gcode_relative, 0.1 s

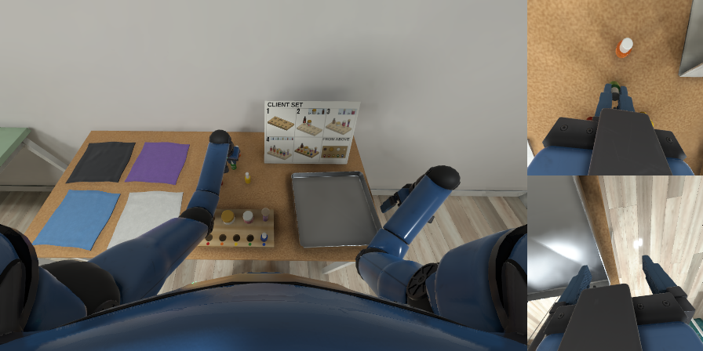R 395 -512 117, 0 0 -100, 0 -100 0, 94. L 663 149 64, 29 -5 -96, -17 -99 0, 15. Base. Head 0 58. Camera 99 0 827, 53 0 -85, 0 -100 0

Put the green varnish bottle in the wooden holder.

T2 G91 G1 X0.1 Y-0.1 Z3.3 A0.0 B0.0 C0.0 S0.0
